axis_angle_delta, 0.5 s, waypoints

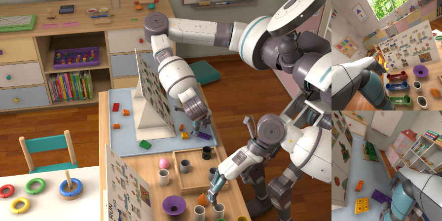R 418 -186 40, 1 -1 -100, -88 -47 0, 25, tips 24 27 133, 25 90 135, 8 54 93. L 661 299 273, 0 0 -100, -100 0 0, 119, tips 22 14 152, 30 -130 154, 6 -130 154. Camera 1242 889 1255, -39 -67 -63, -85 52 -2

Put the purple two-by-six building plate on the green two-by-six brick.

right position: -0.1 0.2 -0.7; rotation: 0.00 0.00 1.00 0.5; gripper: 2.6; thumb: 0.0 0.0 0.0; index: 0.0 0.0 0.0; middle: 0.0 0.0 0.0
left position: 0.0 0.0 0.0
